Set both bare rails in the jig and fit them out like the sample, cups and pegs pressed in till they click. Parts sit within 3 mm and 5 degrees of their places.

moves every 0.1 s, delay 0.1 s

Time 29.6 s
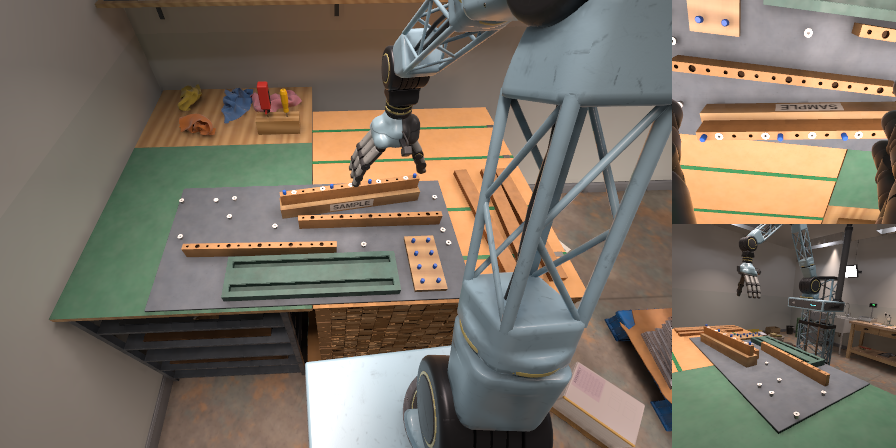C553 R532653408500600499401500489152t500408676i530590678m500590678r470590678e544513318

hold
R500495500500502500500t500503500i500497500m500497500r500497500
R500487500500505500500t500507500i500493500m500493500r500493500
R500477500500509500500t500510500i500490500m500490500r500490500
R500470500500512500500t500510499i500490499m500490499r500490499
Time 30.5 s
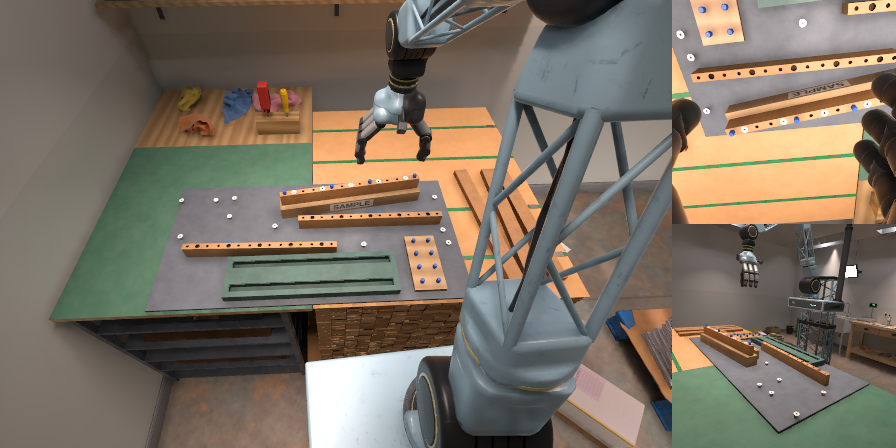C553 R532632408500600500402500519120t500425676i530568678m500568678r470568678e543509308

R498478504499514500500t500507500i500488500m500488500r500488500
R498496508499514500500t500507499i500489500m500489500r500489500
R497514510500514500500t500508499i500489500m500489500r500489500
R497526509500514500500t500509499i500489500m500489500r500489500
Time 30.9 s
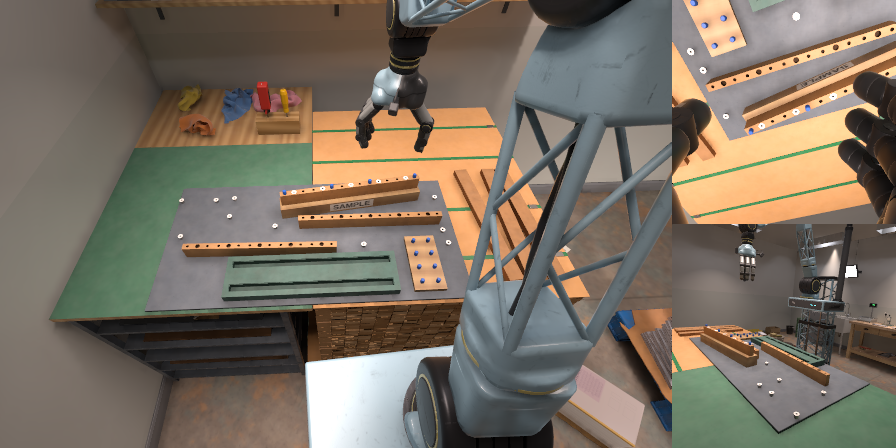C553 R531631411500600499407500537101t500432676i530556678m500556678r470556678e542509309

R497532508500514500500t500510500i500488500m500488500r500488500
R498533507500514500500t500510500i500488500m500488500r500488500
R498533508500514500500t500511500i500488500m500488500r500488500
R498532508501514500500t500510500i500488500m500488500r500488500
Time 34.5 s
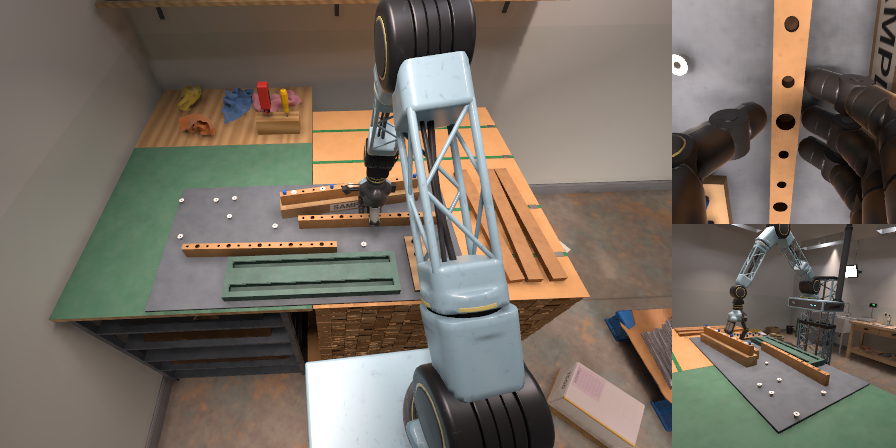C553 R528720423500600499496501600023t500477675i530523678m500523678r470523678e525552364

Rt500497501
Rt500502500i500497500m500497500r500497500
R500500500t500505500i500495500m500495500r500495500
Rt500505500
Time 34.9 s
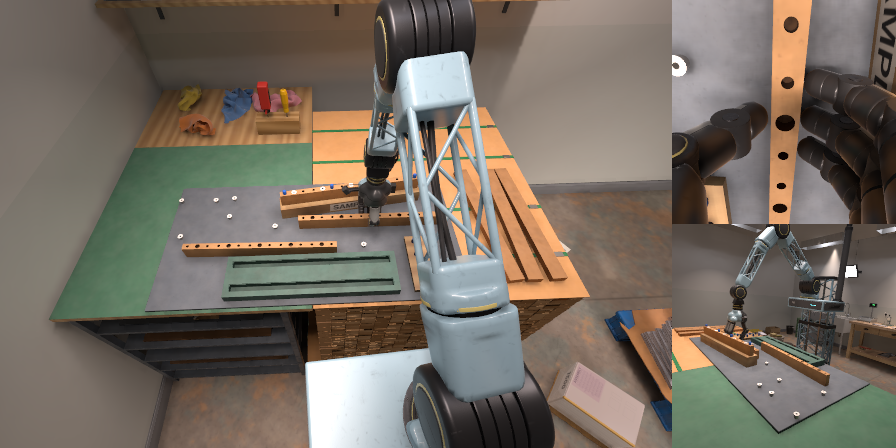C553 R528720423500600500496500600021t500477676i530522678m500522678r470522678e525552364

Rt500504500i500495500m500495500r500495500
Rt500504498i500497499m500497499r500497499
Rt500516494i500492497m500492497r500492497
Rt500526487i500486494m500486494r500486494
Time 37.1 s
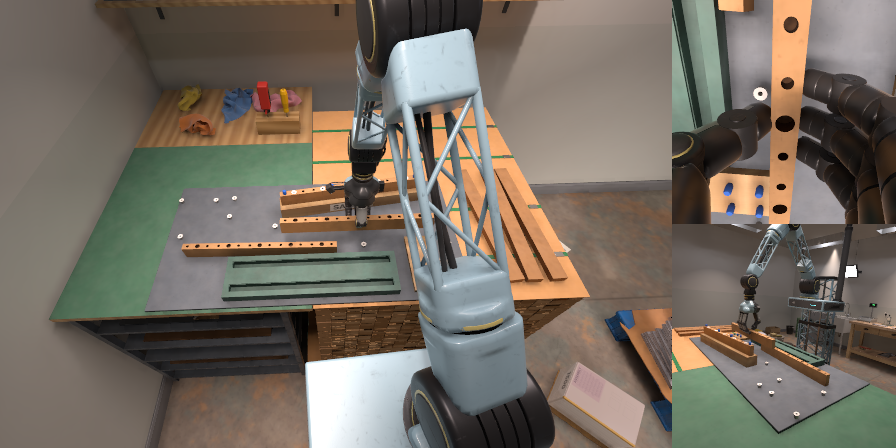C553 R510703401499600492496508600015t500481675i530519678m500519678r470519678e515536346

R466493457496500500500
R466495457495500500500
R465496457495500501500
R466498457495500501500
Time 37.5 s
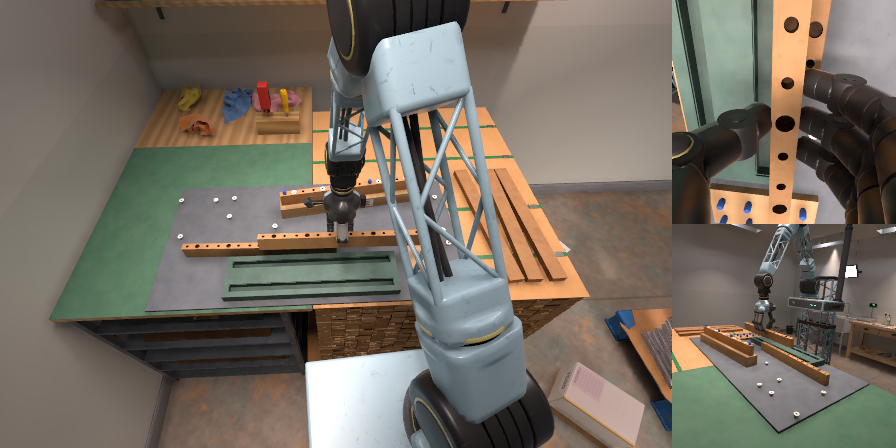C553 R498701385499599487496513599015t500481675i530519678m500519678r470519678e509531338

R466501457496500500500
R466507458496499500500
R469512462496499501500
R480515474496500501500
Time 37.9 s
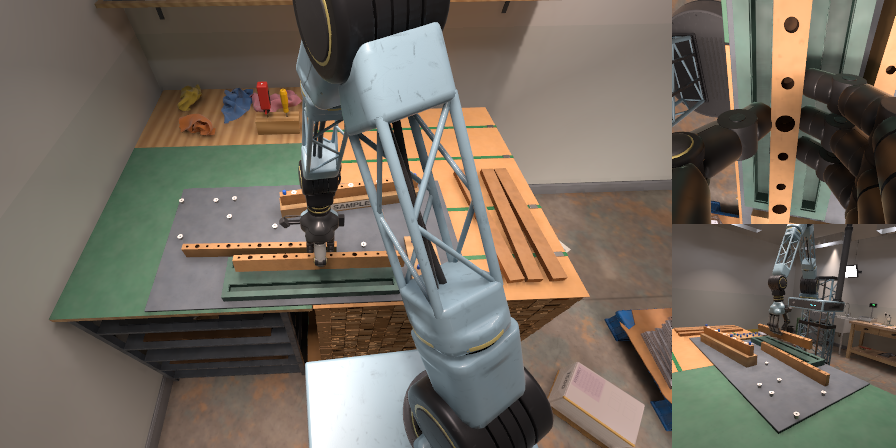C553 R483703367499598482495518598015t500481675i530519678m500519678r470519678e501531334

R490515486
R496510496
R499503499499500500500
hold
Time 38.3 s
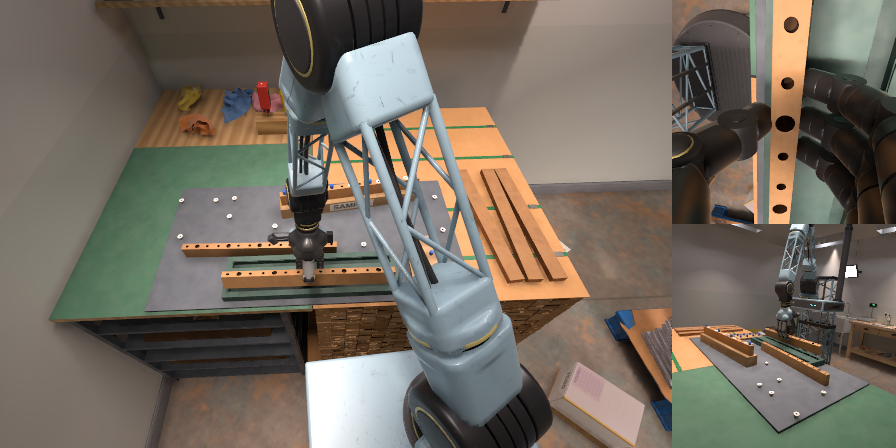C553 R479709362499598480495520598015t500481675i530519678m500519678r470519678e498534336

hold
R502504500502500501500
R503508500503500502500
R502509500
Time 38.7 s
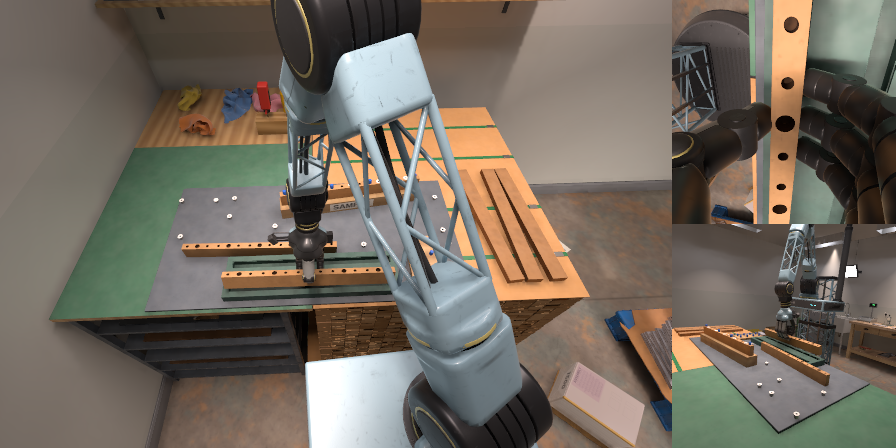C553 R479710362498598481495519598015t500481675i530519678m500519678r470519678e499535337

R501507501
R502504500
R504502500501500499500
R503501500501500498500
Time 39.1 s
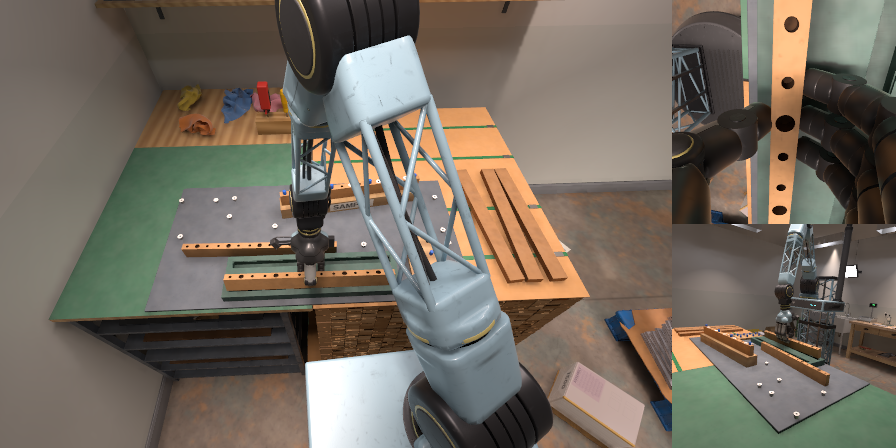C553 R480713362497598482495518598015t500481675i530519678m500519678r470519678e499536339

R500502500501500497500
R500502502
R500501503502501500500
R500501500508501501500
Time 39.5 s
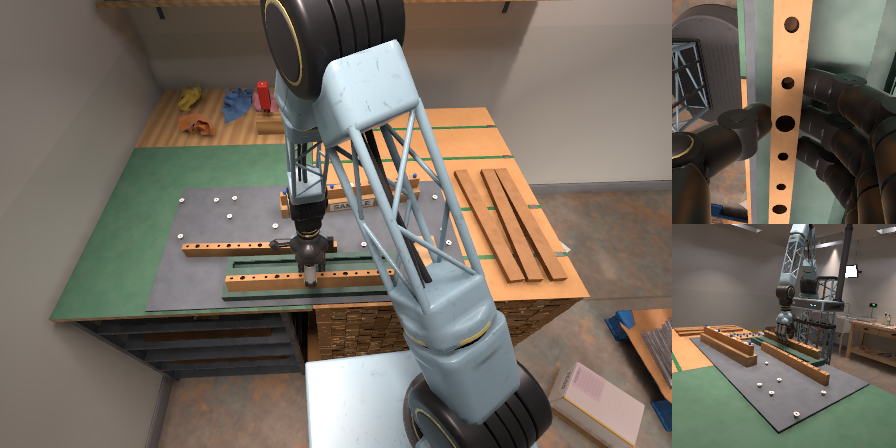C553 R480714363500599484496516599015t500481675i530519678m500519678r470519678e496537338

R500503495513500501500
R500505492513500500500
R500506493511500500500
R500506496507500500500
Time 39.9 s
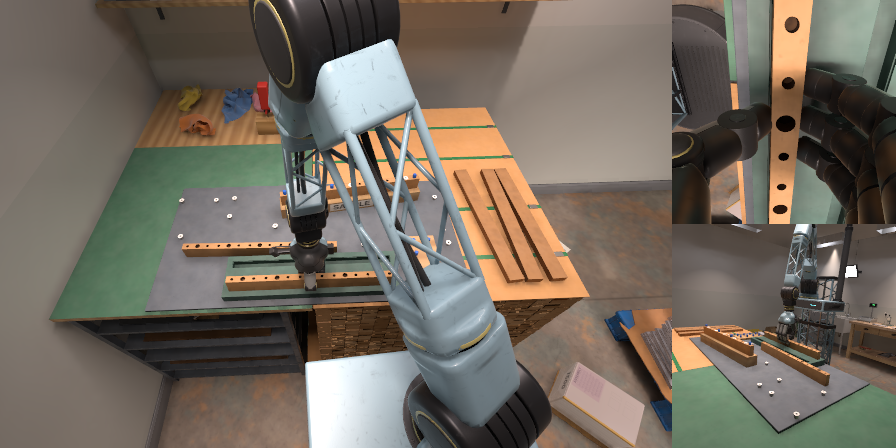C553 R480716361500600498496501600015t500481675i530519678m500519678r470519678e492536333

R501505497t500527487i500483493m500483493r500483493
R500502499501500500500
R500500499
hold
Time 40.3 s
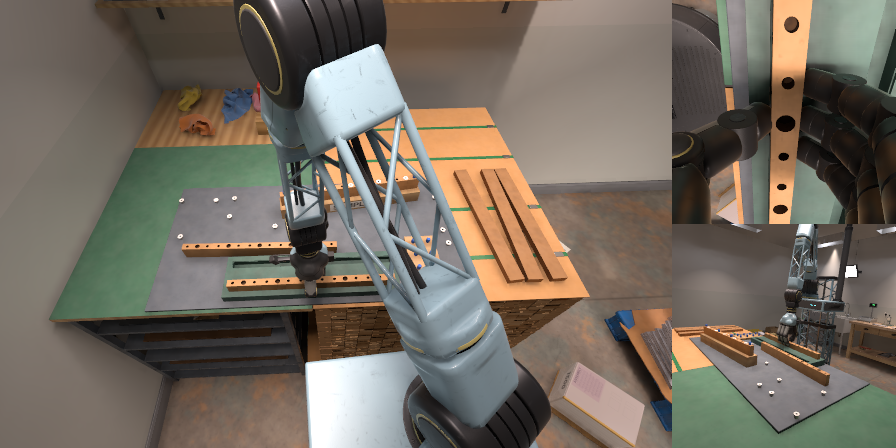C553 R480718360500600503496497600015t500481675i530519678m500519678r470519678e490537333

hold
R500500500t500520491i500487495m500487495r500487495
Rt500507498i500495499m500495499r500495499
Rt500499500i500501500m500501500r500501500
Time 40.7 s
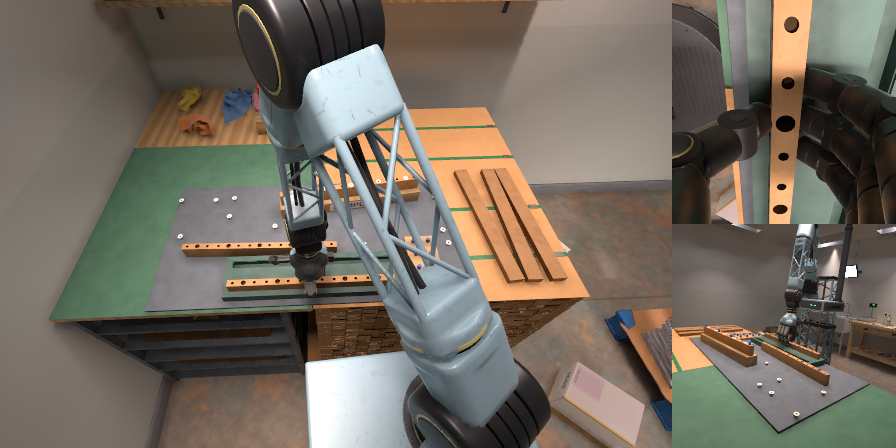C553 R480718360500600503496497600015t500481675i530519678m500519678r470519678e490537333

hold
Ri500501500m500501500r500501500
Rt500500499i500501500m500501500r500501500
Rt500498500i500503500m500503500r500503500
Rt500494500i500506500m500506500r500506500
Rt500493501i500505500m500504500r500504500
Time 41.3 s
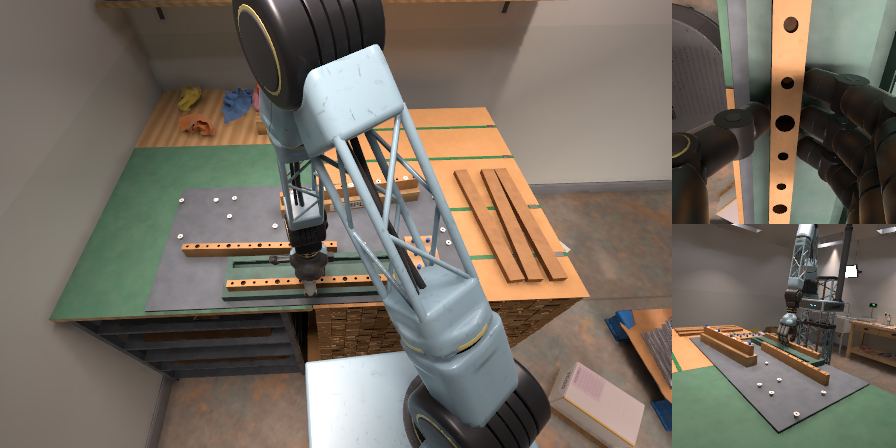C553 R480718360500600503496497600022t500477675i530522678m500522678r470523678e490537333

Rt500495501i500503500
R501499500
R501494500t500498500i500501500m500501500r500501500
R500488500
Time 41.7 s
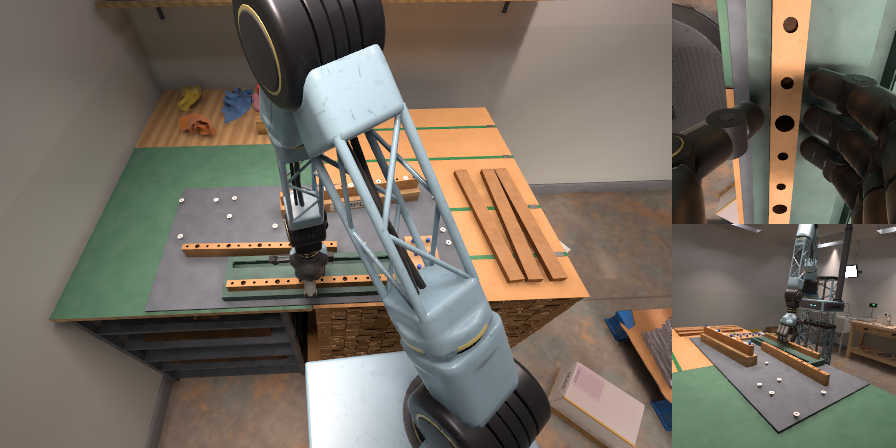C553 R480717360500600503496497600030t500472676i530526678m500526678r470526678e491536332

R499484500
R497482502m500501500
R486482512498500500500
R473484521495500500500
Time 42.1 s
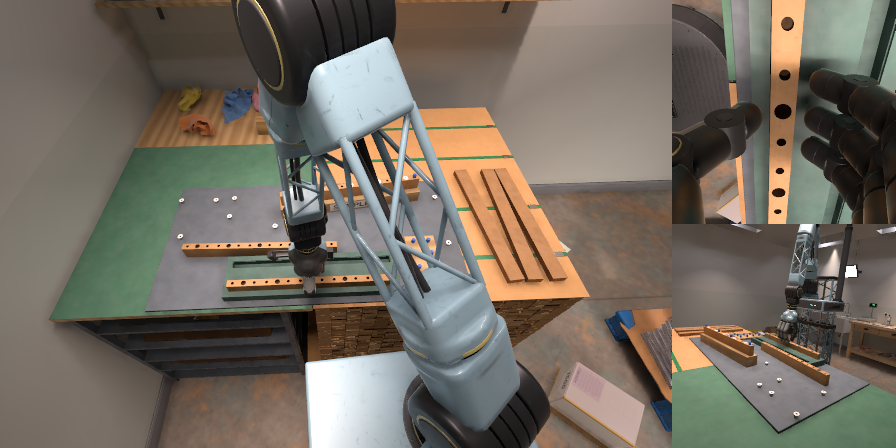C553 R479711361499600503496497600033t500471676i530527678m500527678r470527678e491531327

R464489528494500499500
R461494530493500499500
R459498531493501500500
R460500532494501500500
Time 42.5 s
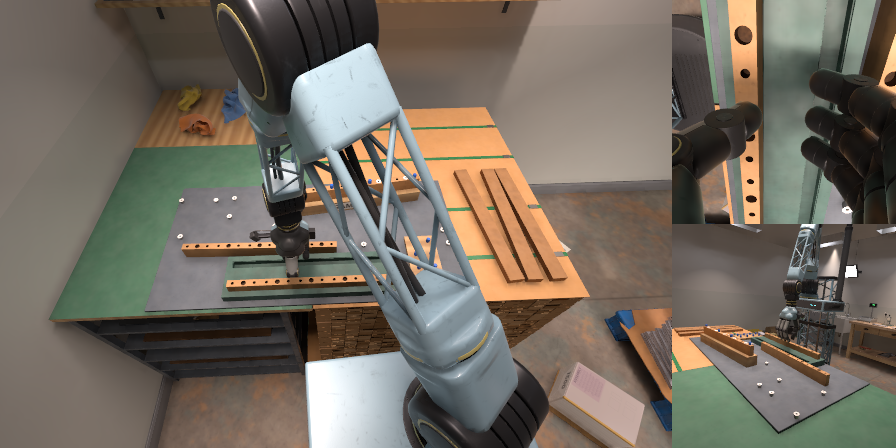C553 R464707372500600494496506600033t500471676i530527678m500527678r470527678e485536329

R460502531494501500500
R459503530494501500500
R461504530494501501500
R464505529494500501500
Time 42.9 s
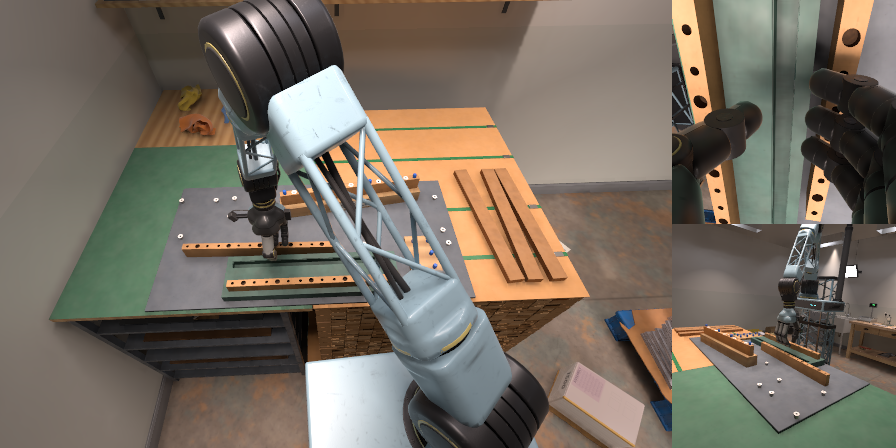C553 R445708387501599484498516599033t500471676i530527678m500527678r470527678e478548336

R473507521495500501500
R483508513
R493505505499501501500
hold
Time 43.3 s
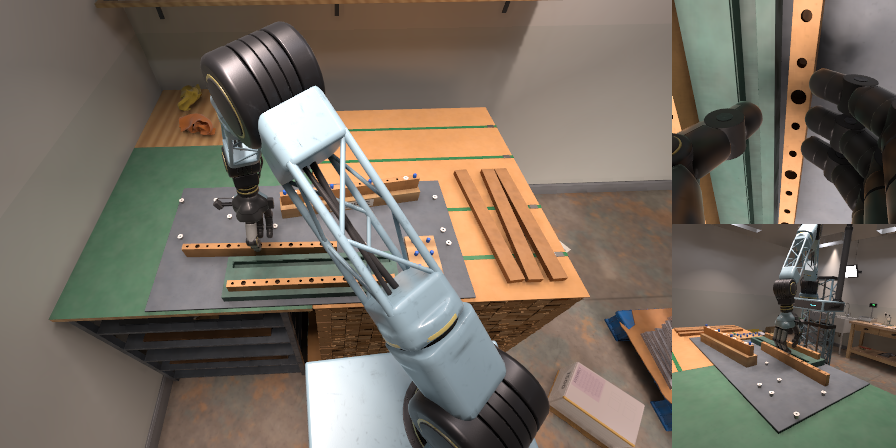C553 R436710393501598478498522598033t500471676i530527678m500527678r470527678e475556342

hold
hold
hold
R501509501
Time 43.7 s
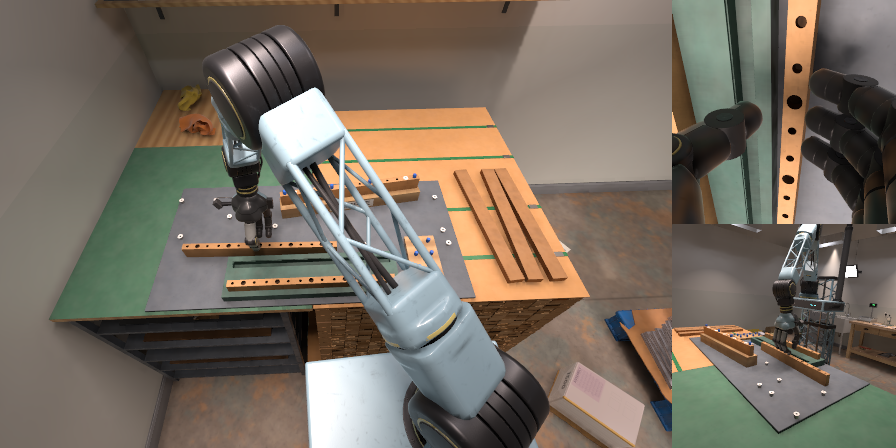C553 R436711393500598479498521598033t500471676i530527678m500527678r470527678e475556342

R502518502
R501522501
R500518501
R500513499
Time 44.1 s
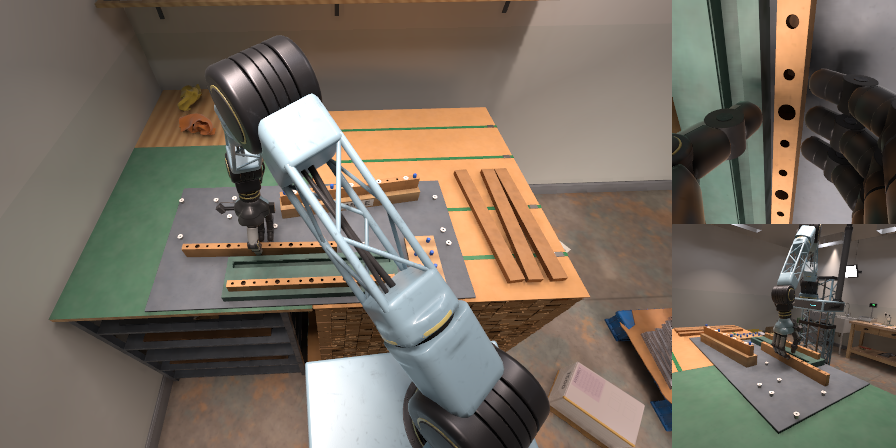C553 R437718394500598478498522598033t500471676i530527678m500527678r470527678e474562345

R500509500
R500504500
hold
Rt500501500i500497500m500497500r500498500
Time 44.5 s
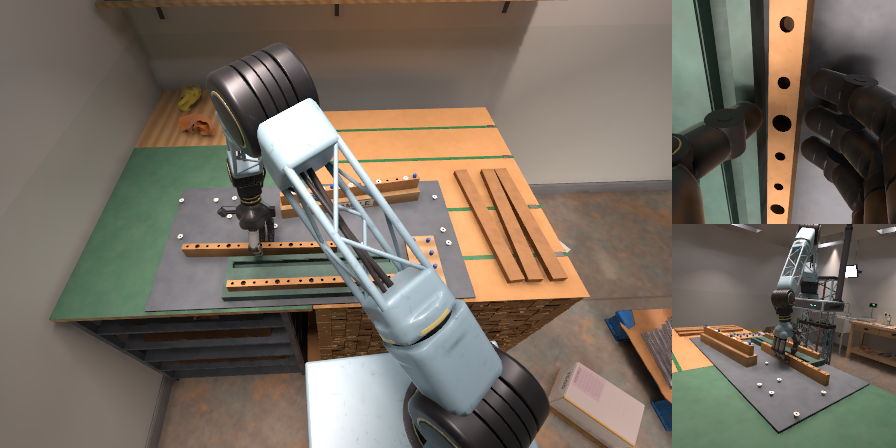C553 R437721394500598478498522598033t500471676i530527678m500527678r470527678e473563346

Rt500504500i500494500m500494500r500494500
hold
Rt500504501i500494500m500494500r500494500
Rt500504501i500494500m500494500r500494500
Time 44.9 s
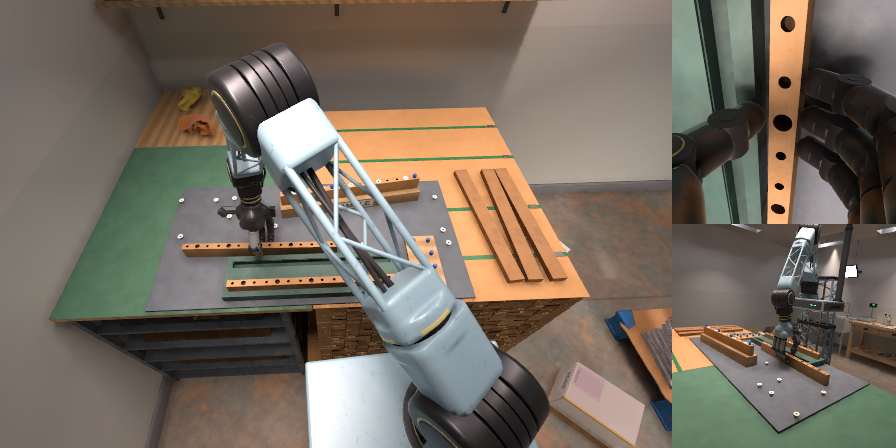C553 R437721394500598479498521598023t500474676i530521679m500521679r470521679e473563346

Rt500505500i500494499m500494499r500499499
Rt500503500i500499500m500499500
Rt500512496i500494498m500494498r500493498
Rt500523490i500488495m500488495r500487496
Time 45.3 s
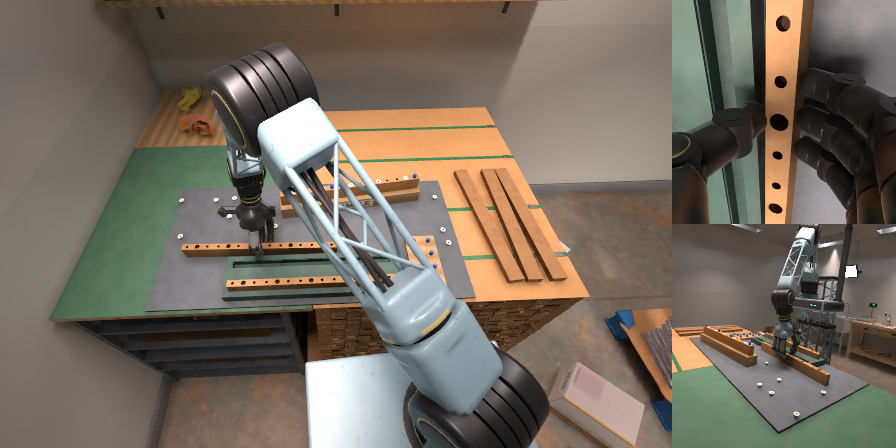C553 R437721394500598479498521598019t500477676i530519679m500519679r470519678e473563346

Rt500531485i500482493m500482493r500482494
Rt500529486i500482493m500482493
Rt500528486m500481492r500482493
Ri500481493
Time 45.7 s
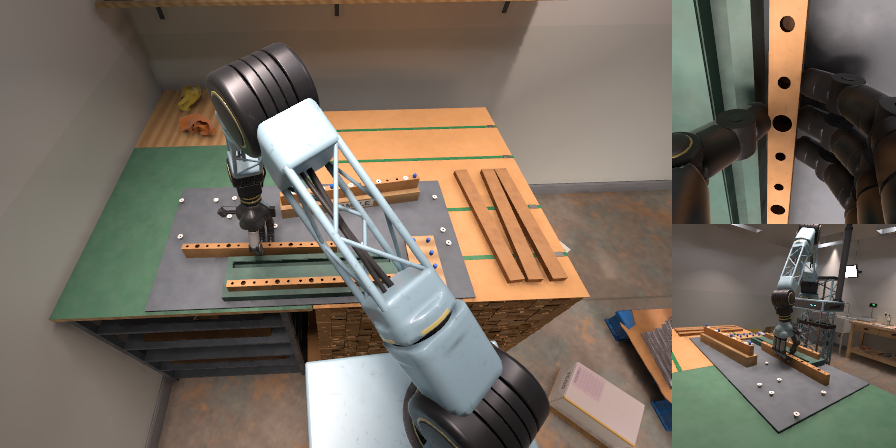C553 R437721394500598479498521598016t500480675i530519678m500519678r470519678e473563346

Rm500481493
hold
R500498500
R501492499e498496495
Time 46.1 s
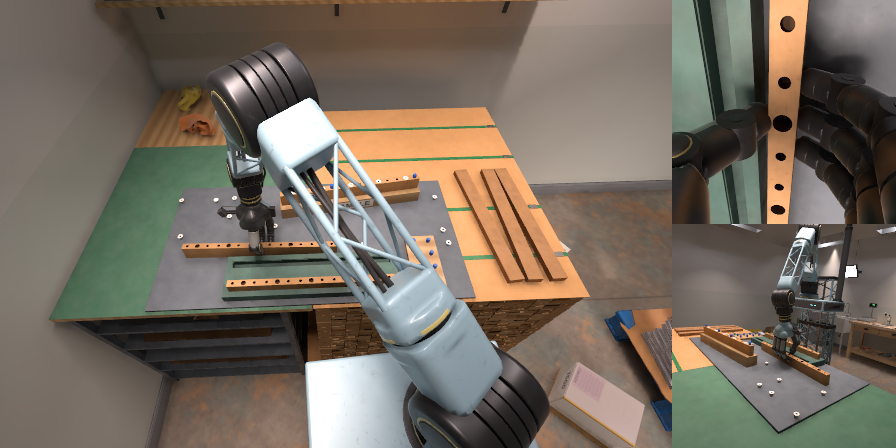C553 R437721394500598479498521598015t500480675i530519679m500519679r470519678e473563346

R503483499e501490493
R512471497498499500500
R524464496497499500500
R538470492496499501500
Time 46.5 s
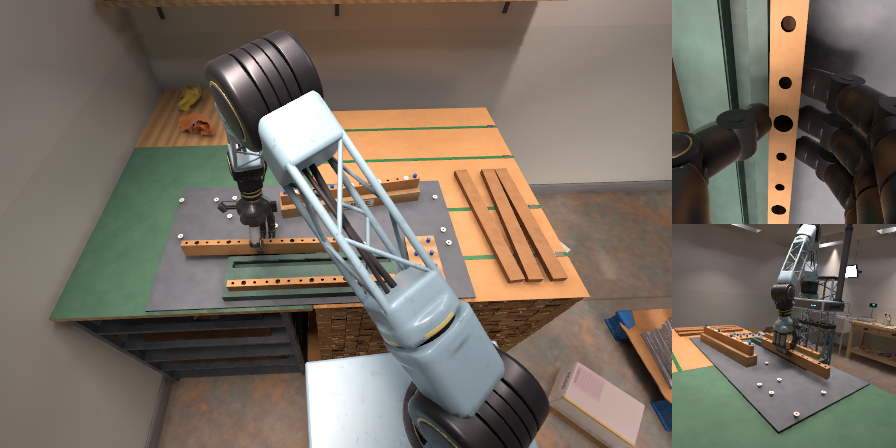C553 R442711392500597477498523597015t500480674i530519679m500519679r470519678e477555343

R546480489496499501500
R551491487495499500500t500526488i500481492m500481492r500481493
R552497487495499500500
R552501487496499500500
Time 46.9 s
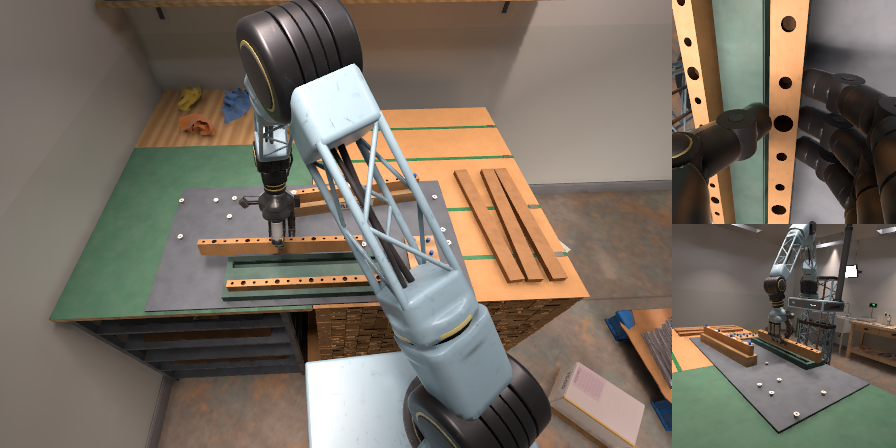C553 R462706387499596471496529596015t500480675i530519679m500519679r470519678e489547344

R550503488496499500500
R537505491496499500500
R523507495
R510506497
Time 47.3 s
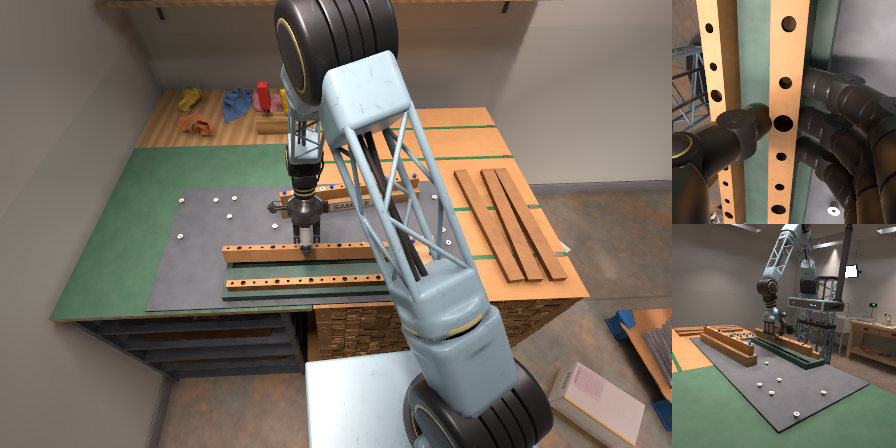C553 R478708382499594467495533594015t500480675i530519679m500519679r470519678e497545347

hold
hold
hold
R500504500502501501500
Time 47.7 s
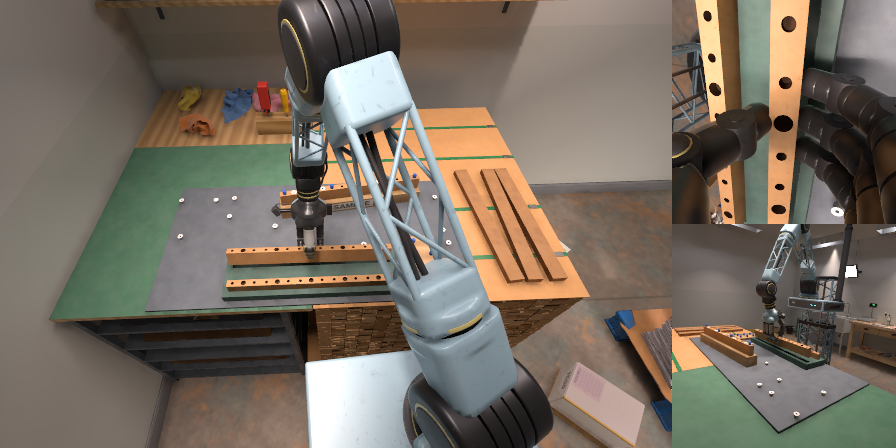C553 R478709382499594467495533594015t500480675i530519679m500519679r470519678e497545348

R501508499505501502500
R502509499
R502506499
R502504500
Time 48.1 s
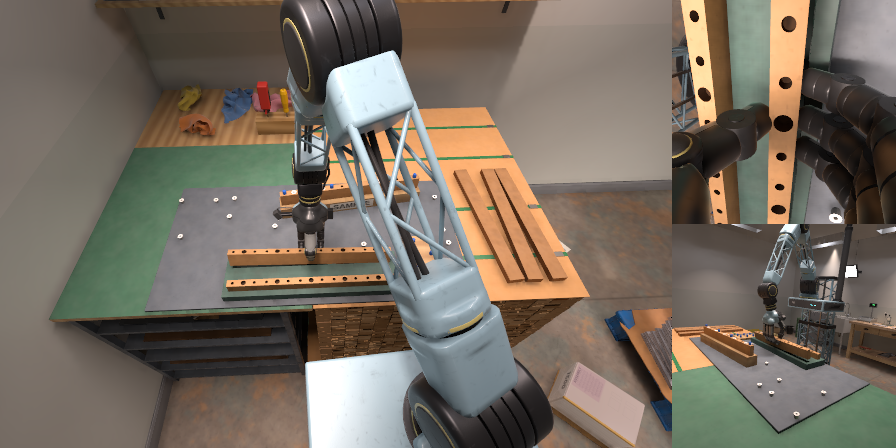C553 R479713382498596471495529596015t500480675i530519679m500519679r470519678e498546348

R503502501500500499500
R502501501501500498500
R500502501501500497500
R500502502501500498500t500525489i500480492m500480492r500480492
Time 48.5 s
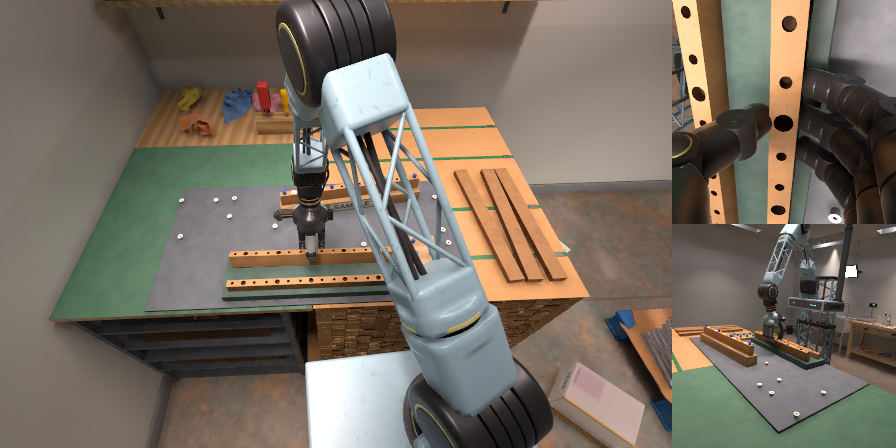C553 R479714383500596472496528596015t500480675i530519679m500519679r470519678e495547348

R500501502502500500500
R500501499508500501500
R500502494513500500500
R500504492513500500500
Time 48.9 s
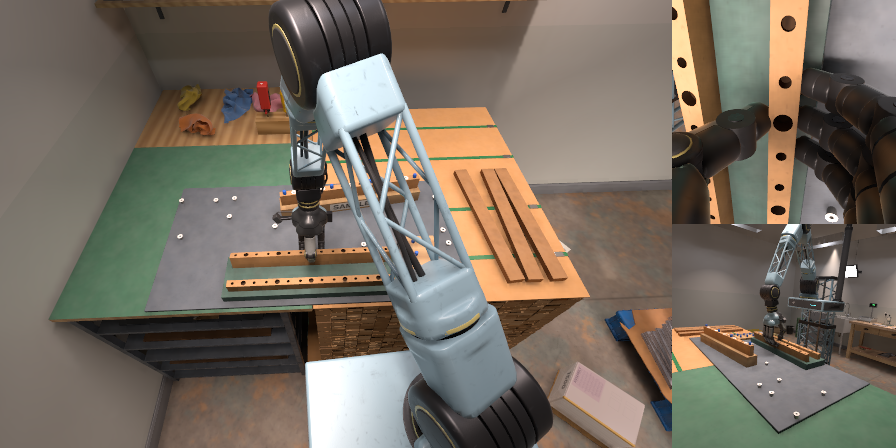C553 R479715382500599484496516599015t500480675i530518679m500518679r470518678e494544345

R500505493511500500500
R501506496507500500500
R500504497
R500503499
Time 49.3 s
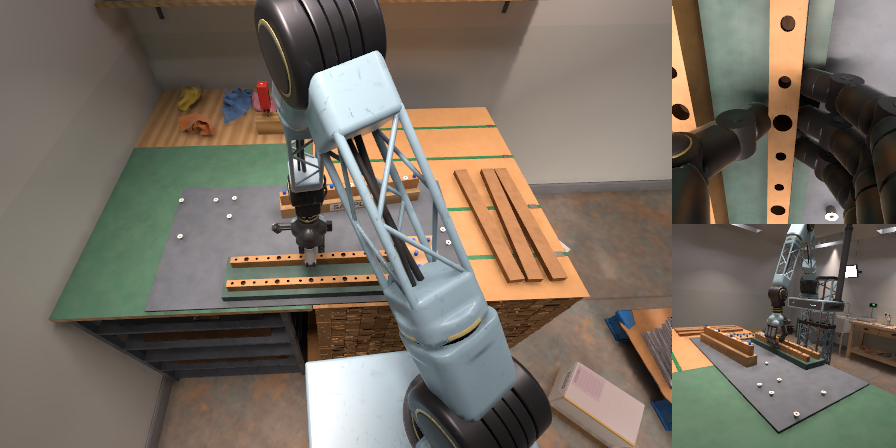C553 R479718381500600492496508600015t500479675i530518679m500518679r470518678e492543342

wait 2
R500499499500500500500
R500500499t500520492i500486494m500486494r500485494
Rt500507498i500495498m500495498r500495498
Rt500499500i500501500m500501500r500501500
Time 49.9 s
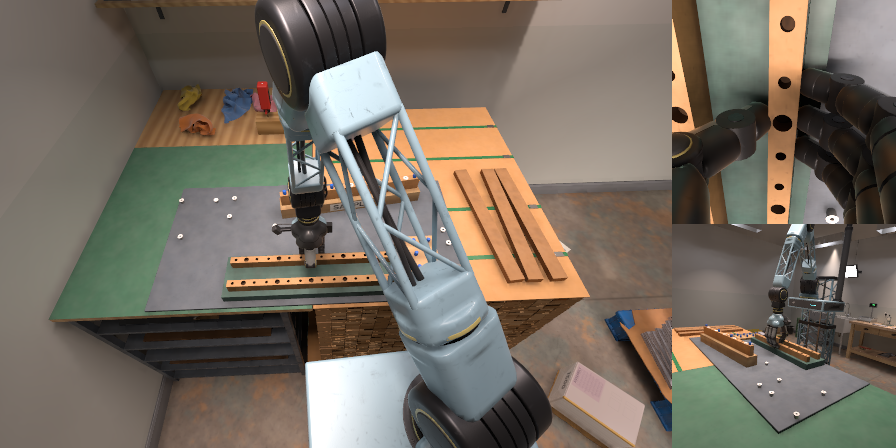C553 R479718381500600492496508600018t500478675i530520679m500520679r470520679e492543342

hold
Rt500499500
Rt500499500i500500499m500500499r500500499
Rt500497500i500502500m500502500r500502500
Rt500493500i500508500m500507500r500507500
Ri500508499m500508499
Rt500496500i500505499m500504499r500504499
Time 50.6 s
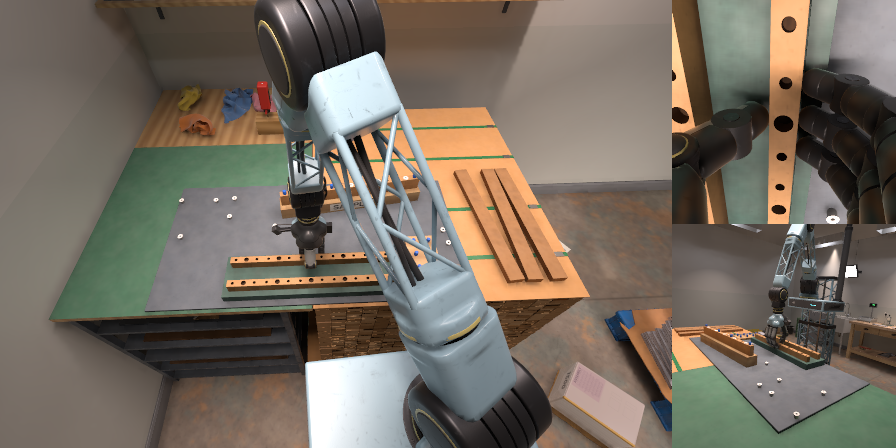C553 R479718380500600492496508600027t500474675i530524679m500524679r470524679e492543342

R501499500i500501500
R501494500t500497500i500502500m500503500r500503499
R500487501t500496500i500503500r500504500
R497482503m500503500
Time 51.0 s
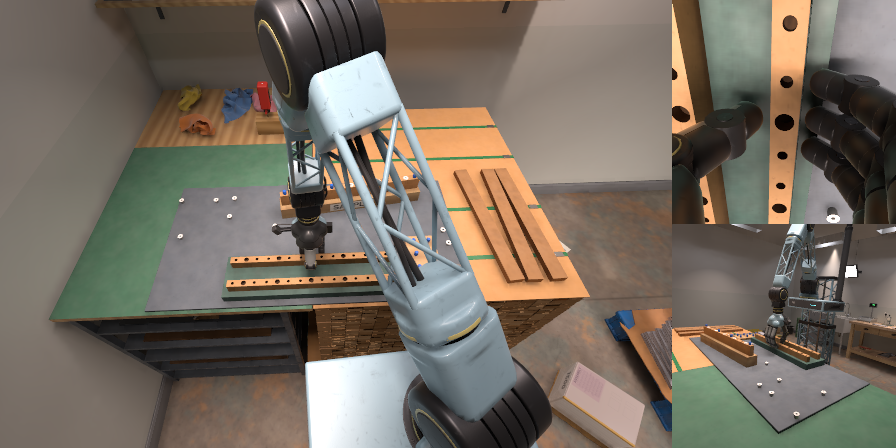C553 R479717380500600492496508600035t500470675i530528678m500528678r470528678e493541341

R493479506
R483478516501500500500
R473477525502500500500e487497486
R466478531503500500500
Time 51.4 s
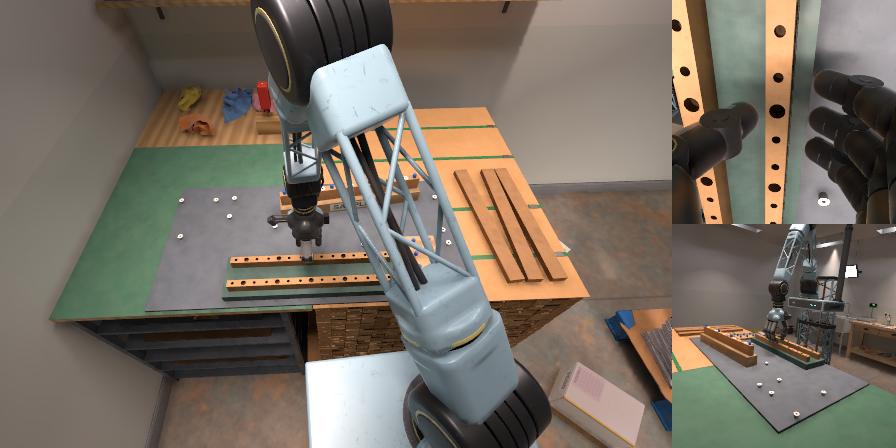C553 R472706387500600493496507600039t500467675i530530678m500530678r470530678e490538336

R463479533503500500500
R464481534504500500500
R465484533
R473492525503500500500
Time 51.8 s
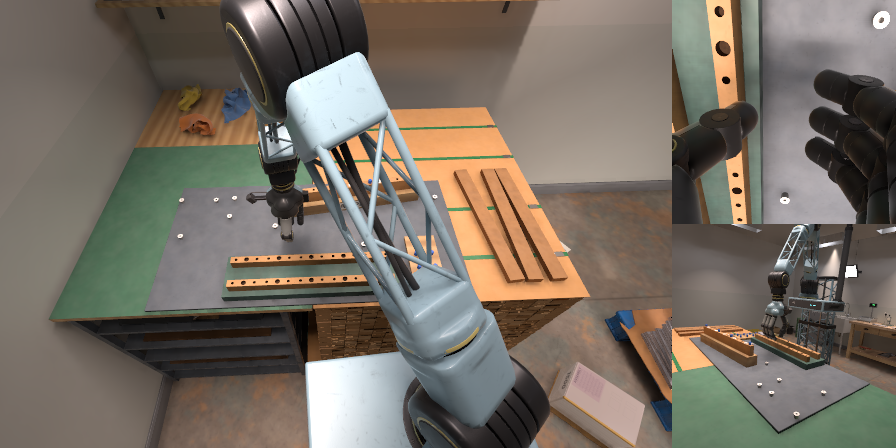C553 R457698401500600498496502600039t500467675i530530678m500530678r470530678e484541334

R482499517
R492502508
hold
hold
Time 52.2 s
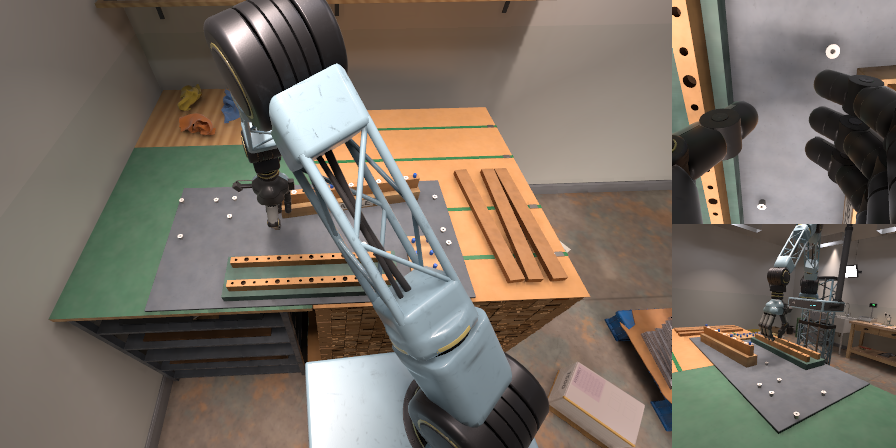C553 R452698406500600499496501600039t500467675i530530678m500530678r470530678e481543334

hold
Ri500501500m500501500r500501501
Rt500491504i500514504m500509503r500515504
Rt500472506i500543503m500528505r500543503
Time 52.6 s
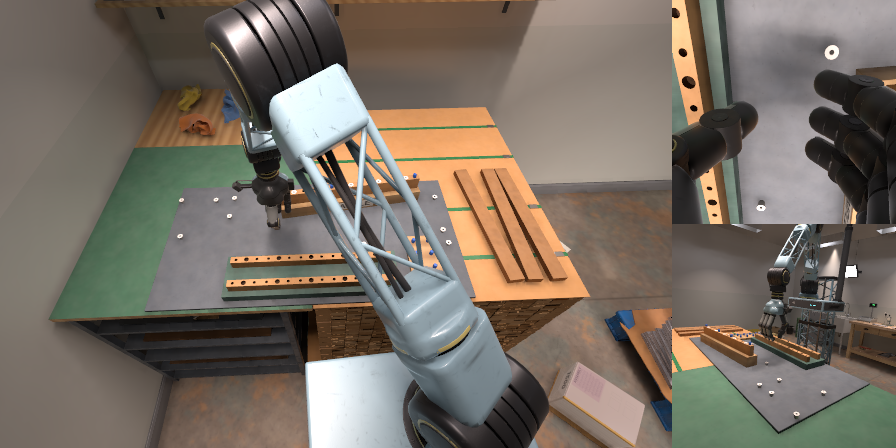C553 R452698406500600499496501600040t500467676i530531678m500531678r470531678e482543334

Rt500453504i500568495m500545503r500567494
Rt500449497i500570483m500545498r500569482
Ri500547481m500535495r500548481
Rt500480495i500523486r500524486
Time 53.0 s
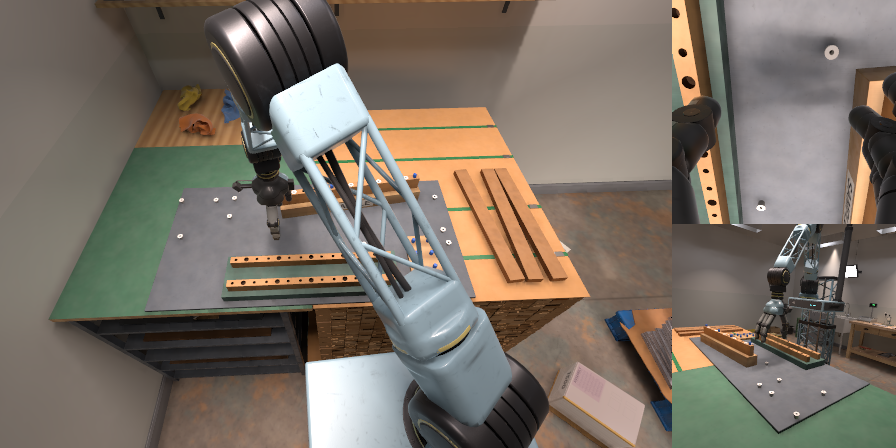C553 R452698406500600499496501600142t500417679i530610669m500582680r470608669e482543334

Rt500490497i500509493r500513491
Rt500496499i500508494r500510492
R499500501t500500499i500511491m500499499
R495502505t500505500m500495500
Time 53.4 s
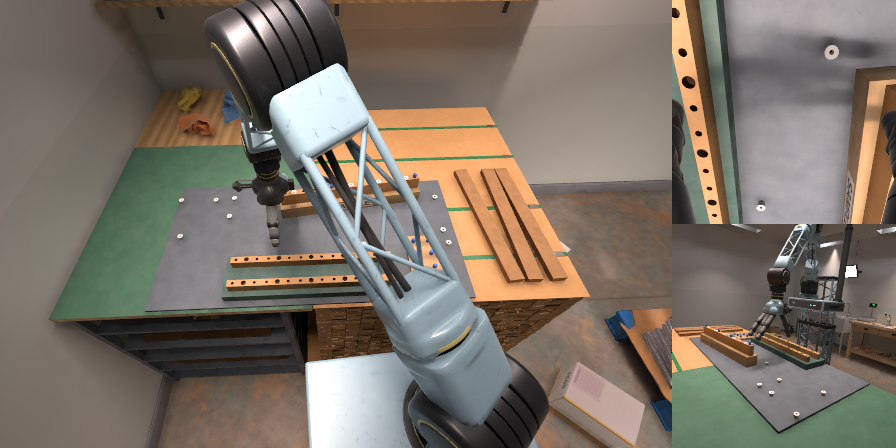C553 R452698406500600499496501600152t500408676i530619662m500590678r470623658e481543334

R489504510t500508500m500492500
R482508516t500509500m500491500
R478509521t500510499m500490499
R477510522t500509499m500490499
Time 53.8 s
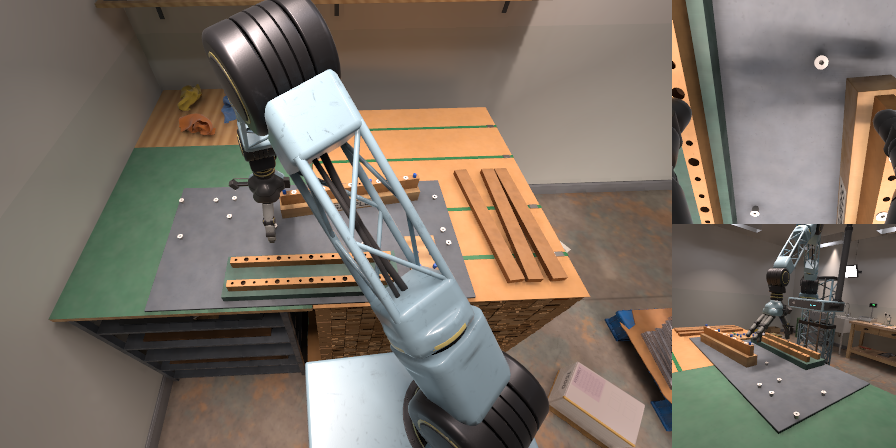C553 R447700411500600499496501600139t500417677i530624657m500580679r470624657e478550338

R477509522t500507499m500489499
R477509522t500506500m500489500
R477509522t500506500m500489500
R477510522t500507500m500489501
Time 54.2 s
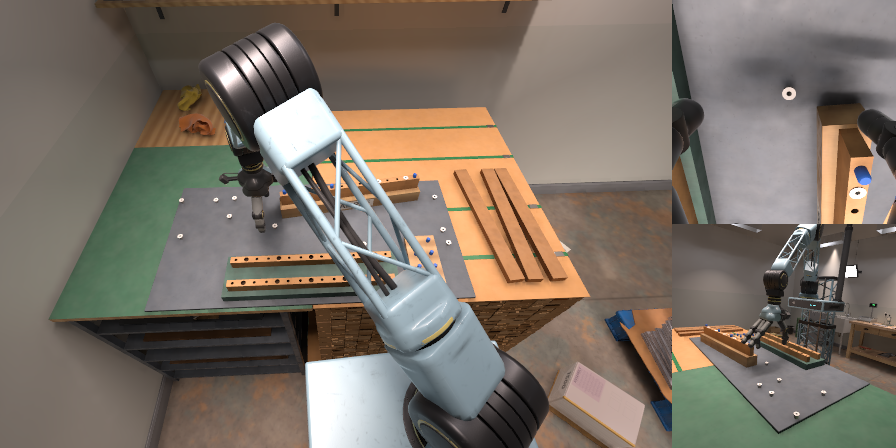C553 R437704420500600499496501600117t500426676i530624657m500567678r470624657e473560343

R477510522t500508499m500489500
R477510522t500508499m500489500
R477509522t500508500m500488500
R477509522t500509500m500488500
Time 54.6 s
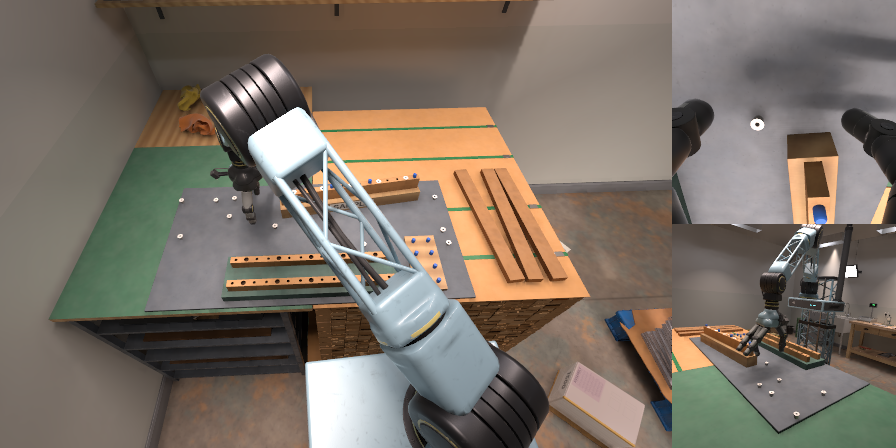C553 R427708430500600499496501600095t500435676i530624657m500553678r470624657e468572348

R478510522t500509500m500488500
R478511522t500510500m500488500
R478511522t500510500m500488500
R478510521t500509500m500488500
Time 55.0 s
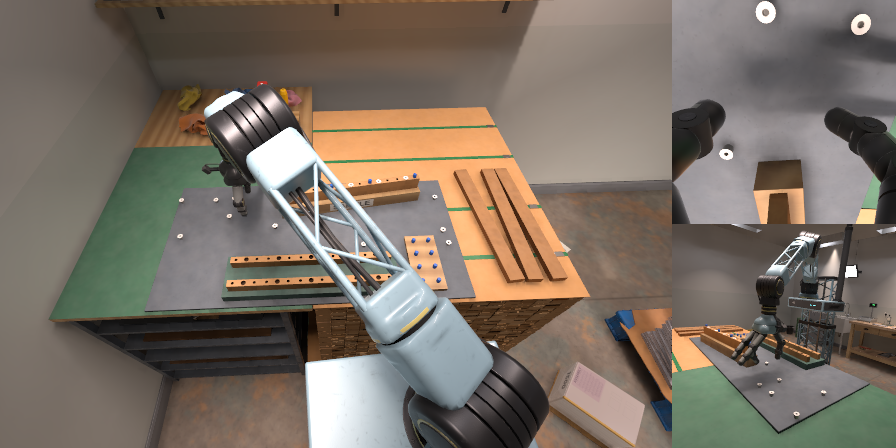C553 R416713440501600499496501600069t500446676i530624657m500538678r470624657e465587354

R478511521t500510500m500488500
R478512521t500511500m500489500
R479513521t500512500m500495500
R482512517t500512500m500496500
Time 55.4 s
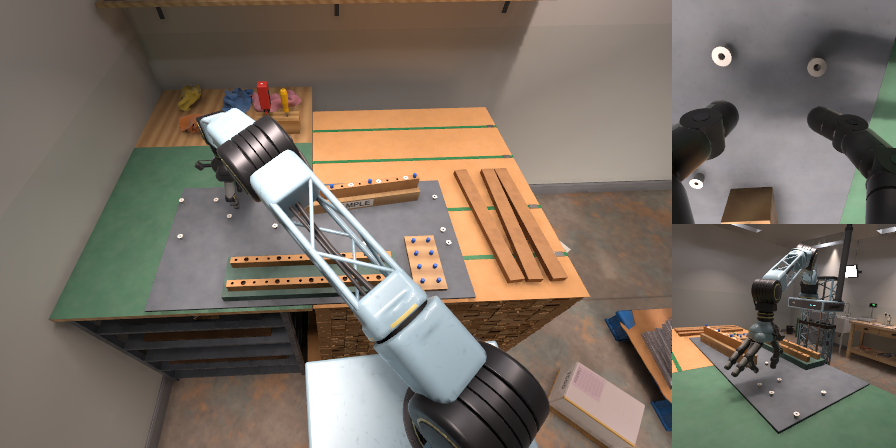C553 R407718449501600499496501600045t500457676i530624657m500525678r470624657e464606359

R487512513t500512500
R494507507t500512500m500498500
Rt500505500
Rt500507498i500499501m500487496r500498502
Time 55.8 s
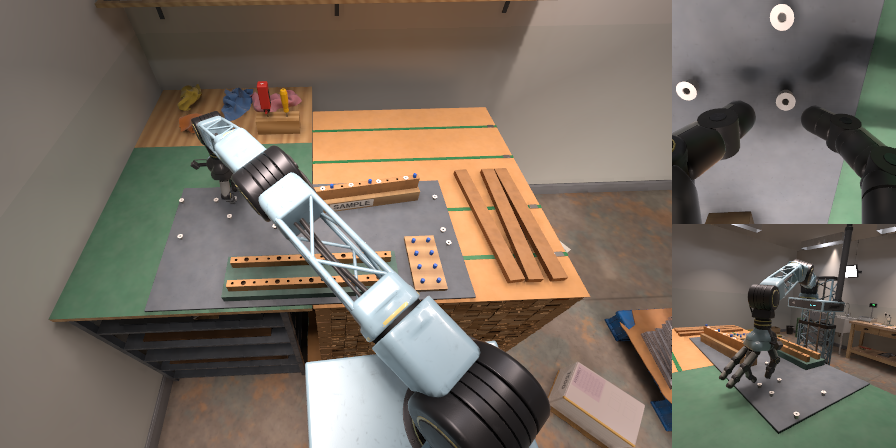C553 R404721452501600499496501600031t500469676i530624657m500523678r470624657e465617361

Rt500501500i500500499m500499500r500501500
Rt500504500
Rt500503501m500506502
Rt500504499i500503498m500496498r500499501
